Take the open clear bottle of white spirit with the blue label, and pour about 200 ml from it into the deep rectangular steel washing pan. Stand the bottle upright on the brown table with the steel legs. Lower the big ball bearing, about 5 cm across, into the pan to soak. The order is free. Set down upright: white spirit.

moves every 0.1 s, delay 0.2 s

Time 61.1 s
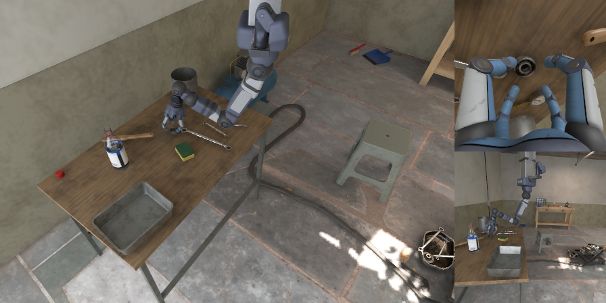C547 R427768542476597505432479570064t500459647i540500646m500540646r460500646e498739522

R499516500497500490500t500498501i503500501m500503501r497500501
R499515501498500491500
R500512500498500493500
R499507500499500496500t500499500
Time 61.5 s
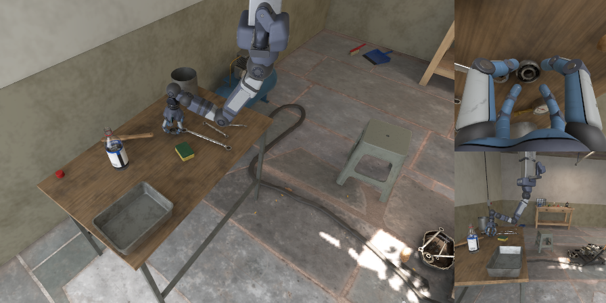C547 R427774542489599503430491570058t500463647i536500646m500536646r464500646e493737524

R500505500
R500504499500500500500
Rr500501500
hold
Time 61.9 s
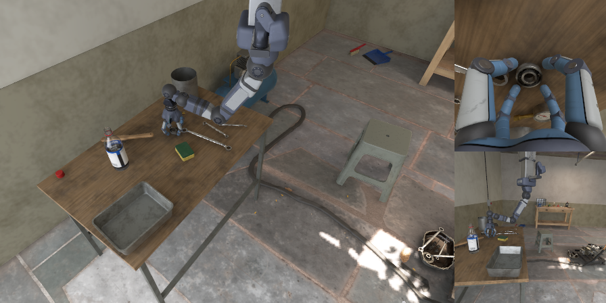C547 R427776542495600501429496570061t500461646i538500647m500538647r461500646e491735524

Rt500501500i498500500m500498500r501501500
Rt500504500i495500500m500495500r504500500
hold
R500504500i495500500m500495500
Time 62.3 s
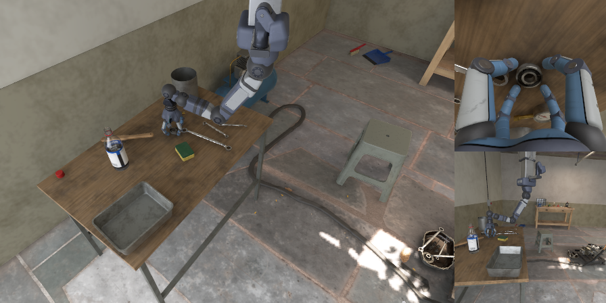C547 R427776542496600501429496570060t500462646i538500647m500538647r461500646e491735524

Rt500504500i495500500m500495500r504500500
Ri495500500m500495500r504500500
Rt500504500i495500500m500495500r504500500
Rt500504500i495500500m500495500r504500500
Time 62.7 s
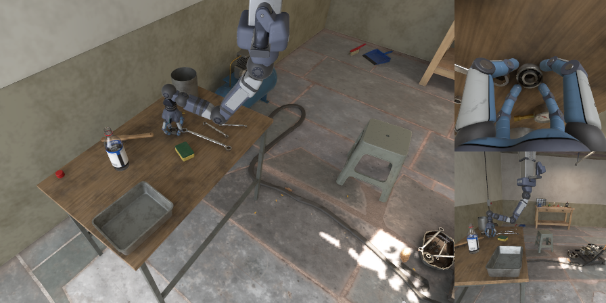C547 R427776542496600500429497570053t500463646i532500647m500532647r465500646e491735524

Ri501500500m500495500r504500500
Rt500505500m500498500r504500500
Rm500500499r499500500
Rm500501500
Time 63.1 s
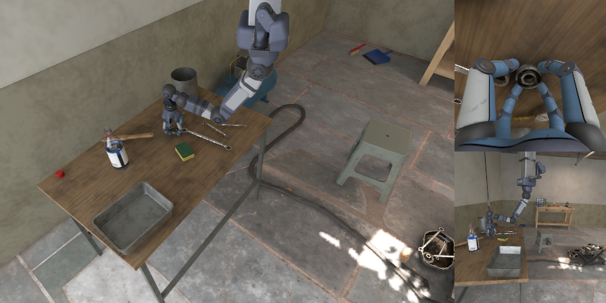C547 R428776542496600500429497570048t500464647i529500647m500527647r469500646e491735524

Rt500505500
hold
Rt500505500
Rt500506500i499500500
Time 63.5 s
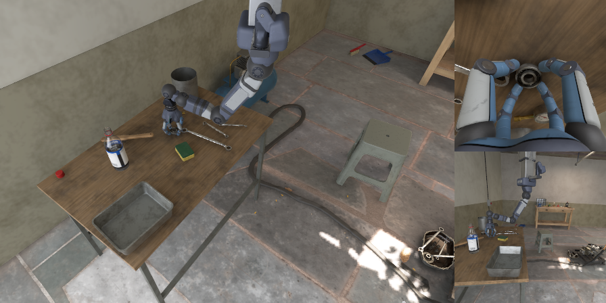C547 R428776542496600500429497570047t500465647i531500647m500528647r468500646e491735524

hold
Rt500506500
Rt500506500
Rt500507500
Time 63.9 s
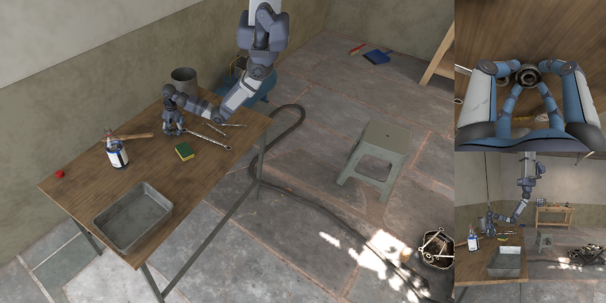C547 R428776542496600500429498571046t500467647i530500647m500528647r468500646e491735524

Rt500507499
Rt500503499i498500500m500497499r501500500
Rt500506497i492500497m500491497r507500498
Rt500510496i486500495m500485494r513500496
